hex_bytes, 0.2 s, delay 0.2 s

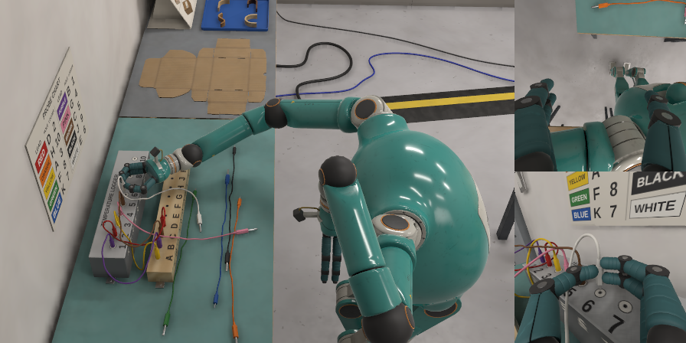R -392 1316 1339, -82 -2 -57, -57 -2 82, 3, tips 0 -11 130, 12 8 131, -12 9 131. L 161 1099 913, 0 100 0, 4 0 100, 126, tips 0 75 145, 12 -74 147, -12 -74 147. Base. Camera 1449, 0 69 73, 100 0 0

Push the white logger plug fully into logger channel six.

78A8037F9800800800FFF800800800800800800800800800800800800800800800000800800800800800800800800800800800800
